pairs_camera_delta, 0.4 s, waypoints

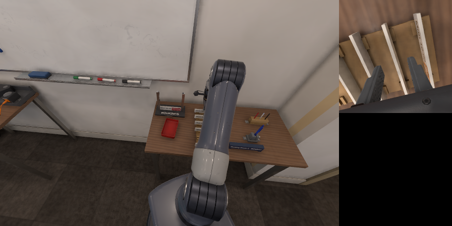R 242 -9 925, 0 66 76, 10 -75 65, 40. Base. Camera 772, 0 -66 -75

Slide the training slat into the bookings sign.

position x=+0 y=+7 z=+7 rotation rx=+0.2 ry=+0.1 rz=-0.1 | base forward=+0 left=+0 turn_left=+0.0
